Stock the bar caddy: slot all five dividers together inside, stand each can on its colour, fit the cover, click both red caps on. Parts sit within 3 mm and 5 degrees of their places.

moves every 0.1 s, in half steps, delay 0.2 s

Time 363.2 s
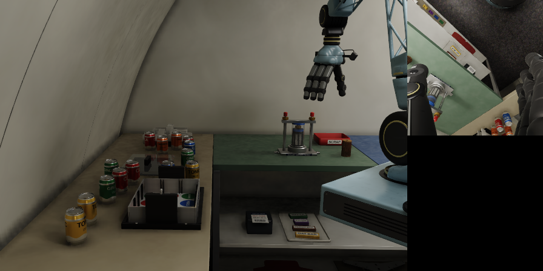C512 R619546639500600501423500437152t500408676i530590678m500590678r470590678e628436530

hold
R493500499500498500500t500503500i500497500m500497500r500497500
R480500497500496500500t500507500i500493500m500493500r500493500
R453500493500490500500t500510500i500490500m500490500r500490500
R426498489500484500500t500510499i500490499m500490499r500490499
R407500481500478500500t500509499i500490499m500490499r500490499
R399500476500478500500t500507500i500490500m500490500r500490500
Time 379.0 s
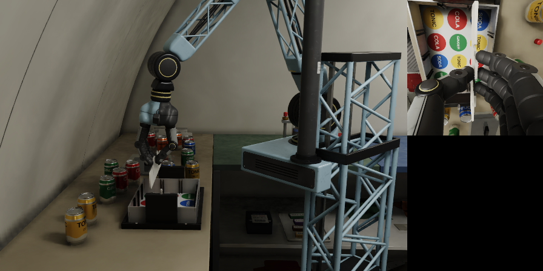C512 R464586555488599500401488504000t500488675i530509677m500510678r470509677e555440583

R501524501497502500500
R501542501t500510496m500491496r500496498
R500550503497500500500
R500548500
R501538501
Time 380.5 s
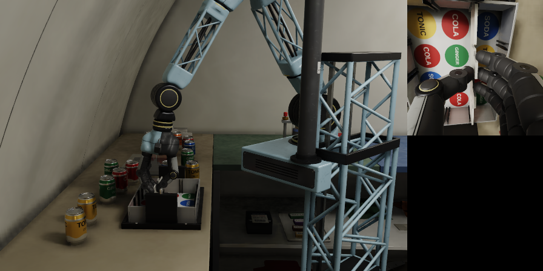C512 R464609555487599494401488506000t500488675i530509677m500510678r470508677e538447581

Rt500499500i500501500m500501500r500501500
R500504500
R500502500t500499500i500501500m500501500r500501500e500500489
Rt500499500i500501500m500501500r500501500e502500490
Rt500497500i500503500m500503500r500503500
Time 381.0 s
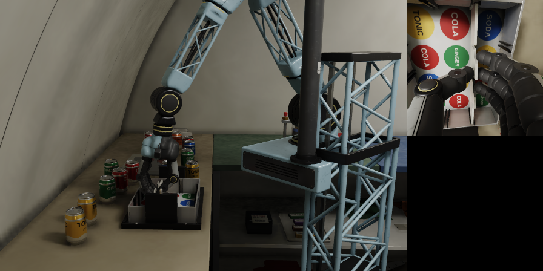C512 R464612554487599496401487506002t500486675i530510677m500511678r470510677e537448579

Rt500496500i500504500m500504500r500505500
Rm500503500
Ri500503500m500502500
R500490500i500502500m500502500r500502501
R500474500t500499500i500502500r500502501
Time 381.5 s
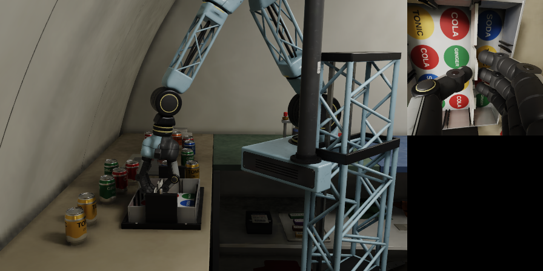C512 R464612554487599496401487506009t500483675i530514678m500515678r470514677e537448578

R501452504500502500500t500497500i500503500m500503500r500503500
R501432513r500503500
R498436538500508500500
R496458573501514499500
R494482603500522497500
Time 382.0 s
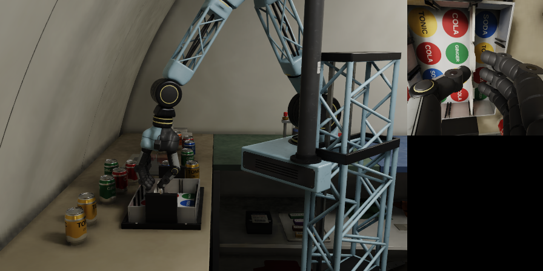C512 R465603555487599496401487507015t500480675i530518678m500518678r470517677e544445580

R495490616500524497500
R496490620500524497500
R496490620501524499500
R493494620501524499500
R493496620501524499500
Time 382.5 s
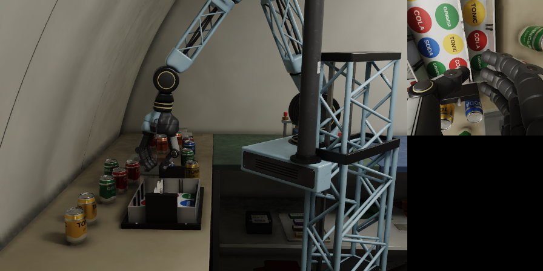C512 R463597579488599498403489523016t500479676i530518678m500519678r470519678e549441589

R495500619500524497500
R493502620499524499500
R493502620500524500500
R493500620501524499500
R495500619501524499500
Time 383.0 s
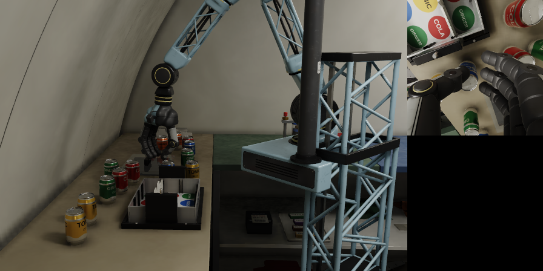C512 R461596610490599500410490543016t500479676i530518678m500519678r470519678e547442598

R492502619501524499500
R493502620501524499500
R493500620501524499500
R495502619500524500500
R493502620500524500500e468522536
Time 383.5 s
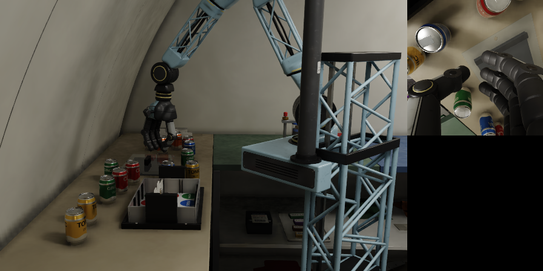C512 R460596640491600502421491561016t500479676i530518678m500519678r470519678e542445607

R493502620500524500500
R492502619501524499500
R493502620501524499500
R493502620500524500500
R493500620500524500500
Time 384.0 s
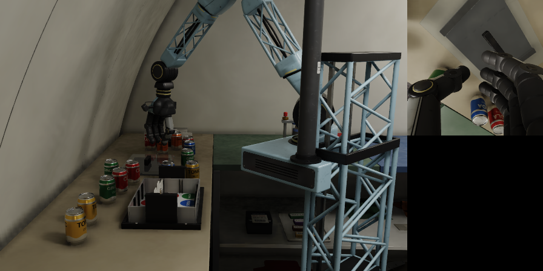C512 R458597670493600503435493576016t500479676i530518678m500519678r470519678e534450618

R495500622500524500500
R493502620500524500500
R493502620500524500500
R493502620500524500500
R493500620500524500500
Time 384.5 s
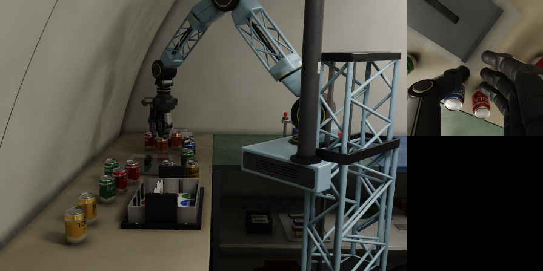C512 R456597701494600504452494588016t500479676i530518678m500519678r470519678e526459631

R493502620500524500500
R493502620500524500500
R493502620500524500500
R495502622500524500500
R495502622500524500500
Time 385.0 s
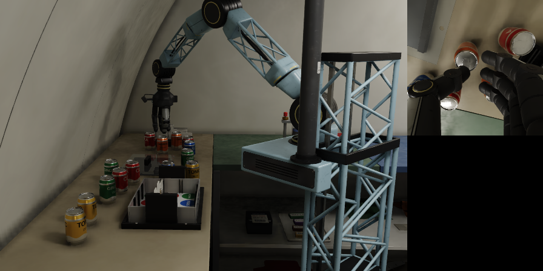C512 R454598731496600503472496596016t500479676i530518678m500519678r470519678e519472647

R493504620500524500500
R492506619501524501500
R493506617501524501500
R496504600501520501500
R496504573501514501500
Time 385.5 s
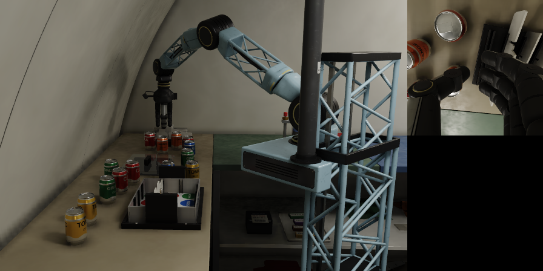C512 R453598761498600503492497600016t500479676i530518678m500519678r470519678e514492667

R495502541501508501500
hold
R501500504
hold
hold
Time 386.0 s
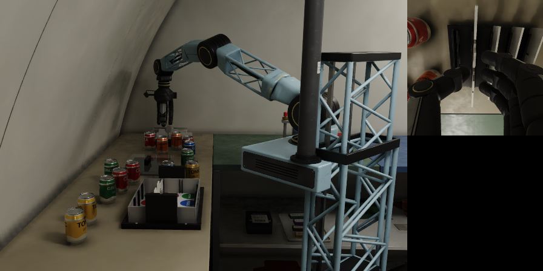C512 R452599777498600503504497600016t500479676i530518678m500519678r470519678e514508679

hold
hold
R497510497499500499500
R496522498
R494540500497500497500
R496544498t500501500i500499500m500499500r500499500
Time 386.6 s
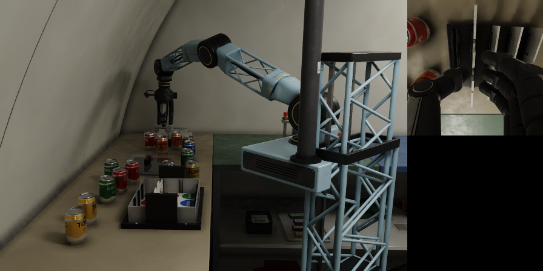C512 R452600777498600503504497600016t500479676i530518678m500519678r470519678e514508679

R499542499t500504500i500496500m500496500r500496500
R499528499
R500512500t500504500i500496500m500496500r500496500
Rt500504500i500496500m500496500r500496500
Rt500504500i500496500m500496500r500496500
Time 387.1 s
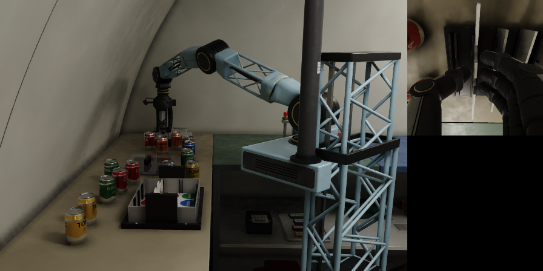C512 R451609777499600502504498600011t500482676i530516678m500516678r470516678e513514680

Rt500504500i500496500m500496500r500496500
Rt500504500i500496500m500495500r500496500
Rt500499500i500496500m500500501r500496500
Rt500502499i500500499m500499499r500500499
Rt500507497i500498499m500496498r500499499
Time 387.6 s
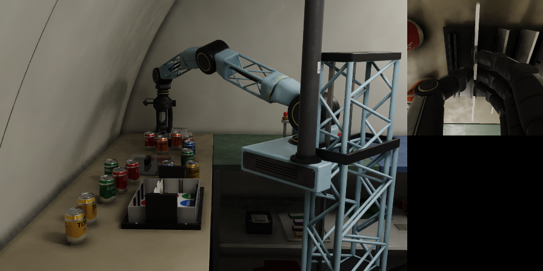C512 R451610777499600502504498600001t500486676i530510678m500511678r470510678e513514680

Rt500510496i500497499m500495498r500498499
R500492500i500497499
R501476499i500496498m500494498r500497499e499490493
R501452499501500501500e500474486
R502428493503498503500
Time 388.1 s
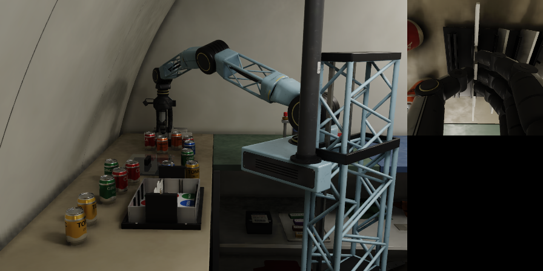C512 R451609777499600502504498600000t500488675i530510678m500511678r470508677e513514680

R503416472501494501500t500508497i500496499
R508420442500488500500t500509496i500496499m500493497r500497499
R512436414499484499500t500510495i500495498m500492496r500496498
R514454396500480497500t500511495m500491496
R515474389500478497500i500494498
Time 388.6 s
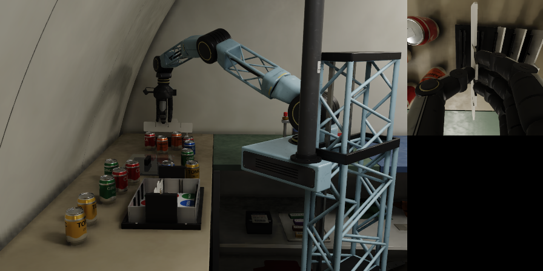C512 R452593772497600503500497600000t500489675i530509678m500511678r470508677e514500673

R514486384500476497500
R515492383499476499500
R515494383499476499500
R515496383500478500500
R517496384501478499500
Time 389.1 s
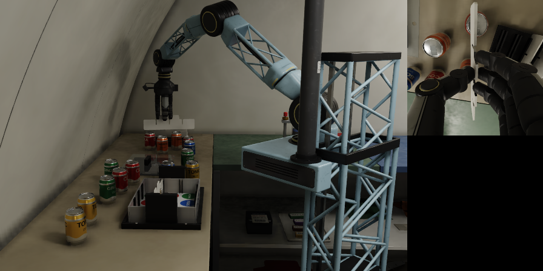C512 R455587744498600504481496598000t500489675i530509677m500511678r470507676e518475653

R515496383501476499500
R515494383499476499500e531450431
R515494383499476499500
R515494386500478500500
R514496384500478500500
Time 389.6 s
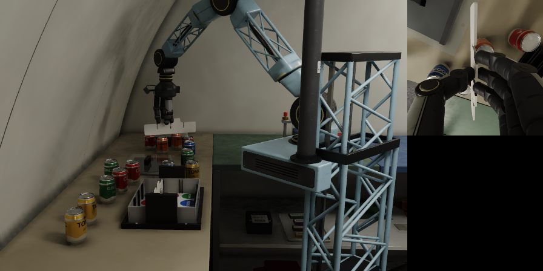C512 R459586715497600504461495592000t500489675i530509677m500511678r470507676e527459635

R517496384500476500500
R517496384500476500500
R515494383500476500500t500508497i500496498m500492497r500498500
R515494383500478500500t500510496i500495498
R514496384500478500500t500509497i500496498
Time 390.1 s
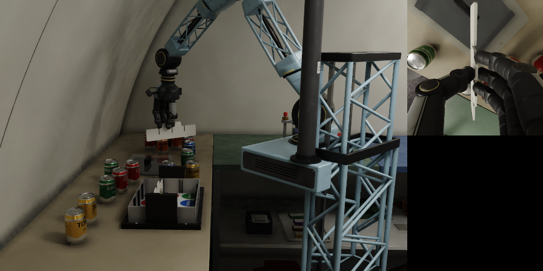C512 R463585686495600505443493582000t500489675i530509677m500511678r470507676e538448620

R515496386500476500500t500507497m500493497r500498499
R517496384500476500500
R515494386500476500500
R515494383500478500500i500497499
R515496386500478500500i500496499
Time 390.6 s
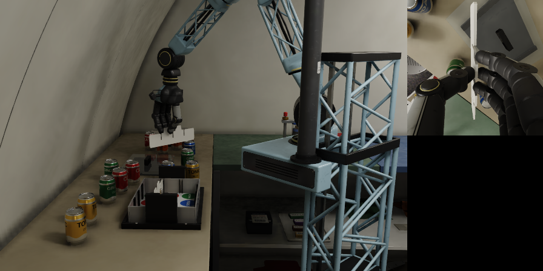C512 R467584657493600505428492569000t500489675i530509677m500511678r470507677e550441609

R517496384500476500500i500497499
R515496386499476501500i500496498
R514494384499476501500
R515496386500478500500m500492497
R515494386500476500500m500493497
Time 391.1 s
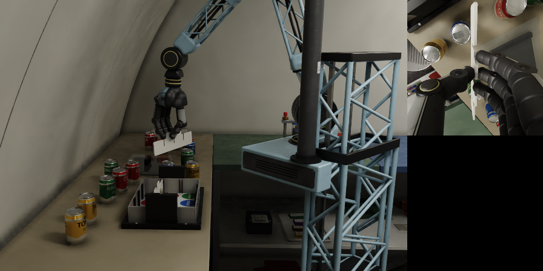C512 R470582627492600504416490553000t500489675i530509678m500511678r470507677e561437601

R515496386499476501500
R515498386499476501500i500496499m500492497
R515502383499478501500t500509496
R514506384500478500500t500507497
R515510386499476501500
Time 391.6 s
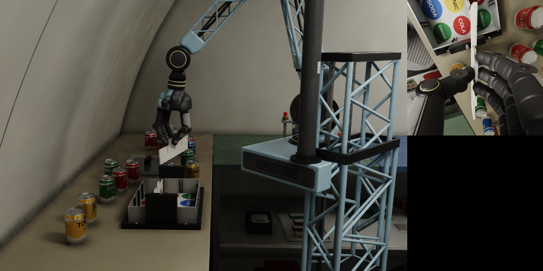C512 R474581598490599503407489534000t500489675i530509677m500511678r470507677e568435596

R515510386499476501500
R514510387499478501500
R514510390499478501500
R512512405499480501500i500496498e489504471
R510510432499486501500t500509496i500495498m500491496r500497499
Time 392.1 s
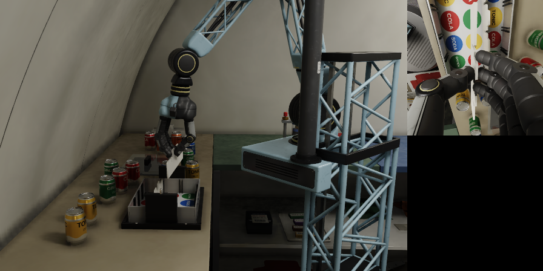C512 R478584569488599501402488515000t500489675i530509678m500511678r470507677e568435591

R505508462499492501500t500510496m500490496
R502504487t500509496m500491496
Rt500506498i500497499m500493497r500499500
hold
hold
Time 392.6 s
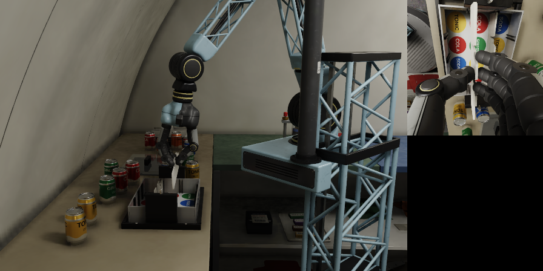C512 R480586553487599500401487505000t500489675i530509677m500511678r470507677e566436586

R504500499501504501500t500507497r500498499
R507498499506508503500
R507500499
R503506500
R500524503499500501500
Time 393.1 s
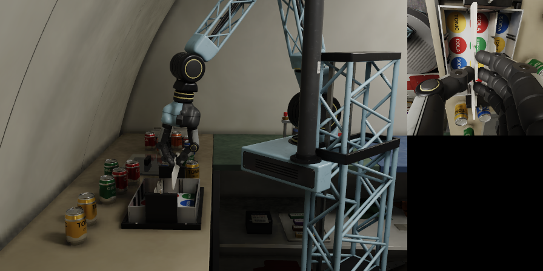C512 R481586553486599501401486507000t500488675i530509678m500511678r470507677e566436586

R500540503
R501550501
R500548500
R501542501
R501532501497500500500t500508497m500492497r500498499
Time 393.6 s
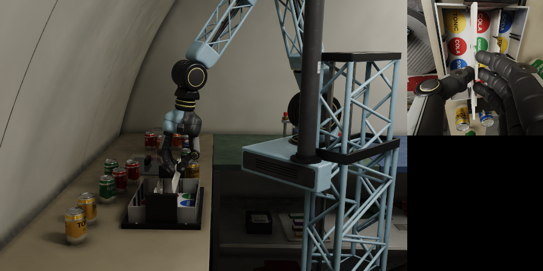C512 R481593554485599502401485508000t500488675i530509678m500511678r470507677e562437583

R501524501494500500500t500507497
R499522501490500501500
R501530501i500496498
R501542501494500500500t500509496i500495498m500491496
R501546499t500510496r500497500
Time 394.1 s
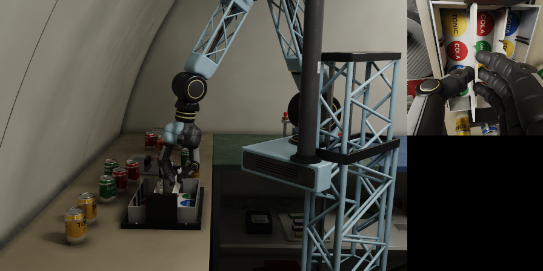C512 R481601554485599498401486508000t500488675i530509678m500511678r470507676e555440582

R500544500500500500500t500510495i500495498m500490496r500497499
R501532499503500500500
R500520497506500500500t500508497i500496499m500493497r500498499
Rt500503499i500499499m500498499r500499500
Rt500499500i500501500m500501500r500500501
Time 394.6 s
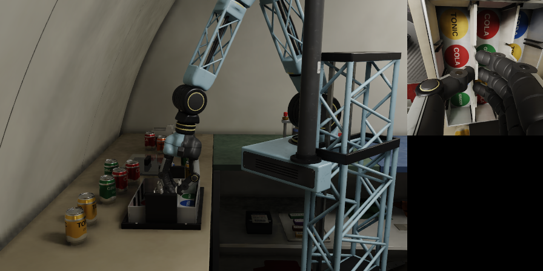C512 R481610554485599498401486508000t500489675i530509678m500511678r470507676e547443579

R501502501r500501501
Rt500499500i500501500m500501500
Rt500499500i500501500m500501500r500502501
Rt500497500i500503500m500503500r500504501
Rt500494500i500507500m500505500r500509501
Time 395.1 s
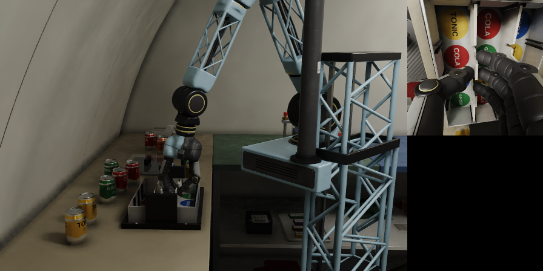C512 R481611553485599499401485508002t500487675i530510678m500512678r470507677e547443577

R500500500i500506500m500504500r500511501
hold
R500488500r500503500
R500474500r500499500
R500450503500502500500t500498500i500502500m500501499r500500501
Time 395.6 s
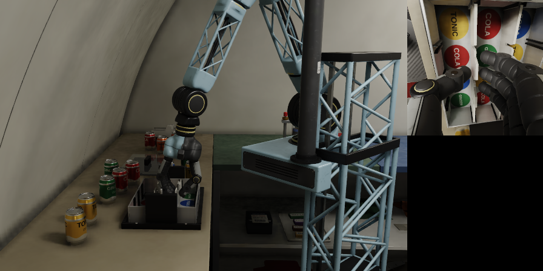C512 R481611553485599499401486508013t500481676i530517678m500517678r470518678e547443577

R500430511r500501500
R498428535500506500500m500501500r500501500
R494448572499514499500
R491470600499520499500
R488480614499522499500
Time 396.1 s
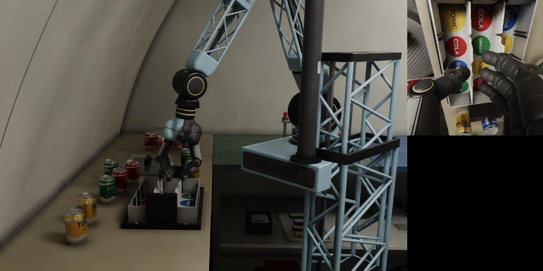C512 R481597558485599500402485511015t500479676i530518678m500518678r470519678e558439583

R489482619500522500500
R490486620500522500500
R488492620501522499500
R488498620501522499500
R488502620500522500500
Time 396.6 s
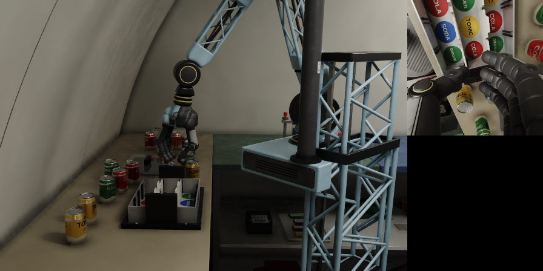C512 R478592587486599501406486530016t500479676i530519678m500518678r470519678e564436593

R489504619500522500500
R490504620500522500500
R489504619500522500500
R488504620500524500500
R488504620501524499500
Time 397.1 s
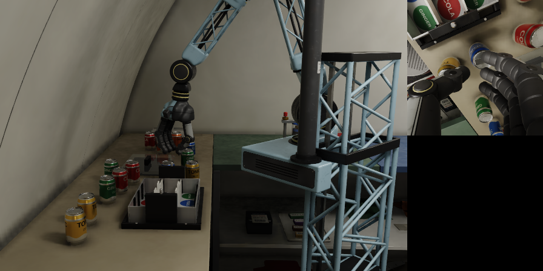C512 R475593617487599503413487547016t500479676i530519678m500518678r470519678e560437600

R488504620500522500500
R488504620500522500500e464516529
R489502621500522500500
R489502619501522501500
R488504620501522501500
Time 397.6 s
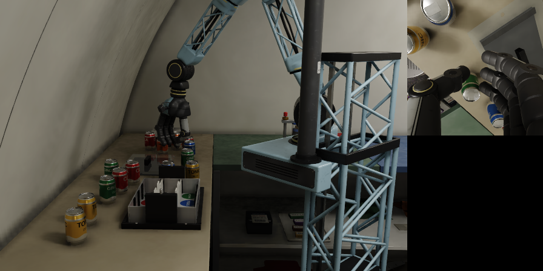C512 R471594648488599504424488564016t500479676i530519678m500518678r470519678e552440609

R489504621500522500500
R487504620500522500500
R488504620500524500500
R489502619501524501500
R488502620501522501500
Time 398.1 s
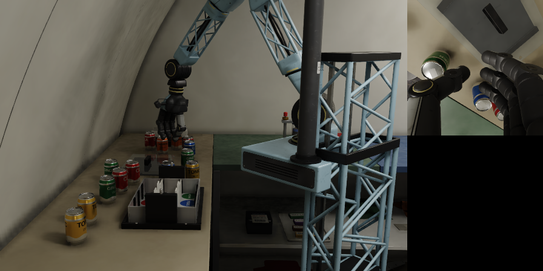C512 R468595678489599505437489577016t500479676i530519678m500518678r470519678e543446619

R488504620501522501500
R488504620500522500500
R488504620500522500500
R488502620501522501500
R490504620501522501500
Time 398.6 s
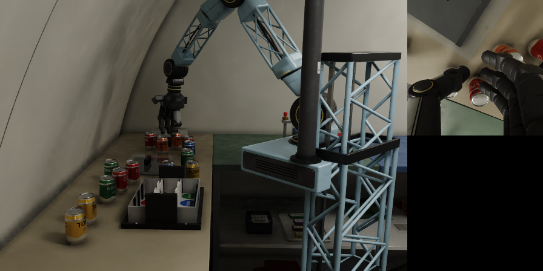C512 R465596708490599507454490588016t500479676i530519678m500518678r470519678e533455633

R489504619501522501500
R488504620501522501500
R488502620500522503500
R489502621500524503500
R489504621501524501500
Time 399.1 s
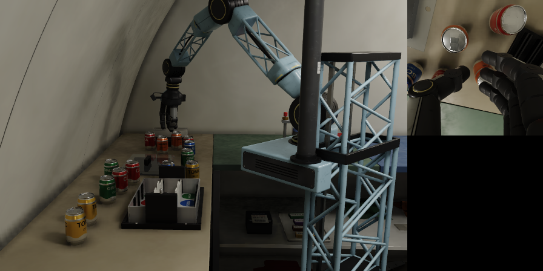C512 R462597739492599508472490595016t500479676i530519678m500518678r470519678e525467648

R488506620501522501500e472578566
R486506619501522501500
R489504619501522501500
R488504614501520501500
R491504600501518501500
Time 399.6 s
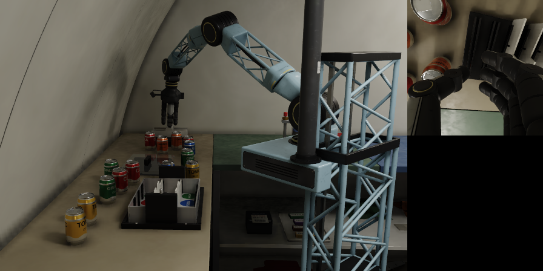C512 R459598769493599509492491599016t500479676i530519678m500518678r470519678e519486666

R493504573501514501500
R495502544501508501500
R497500520
R500500506
hold
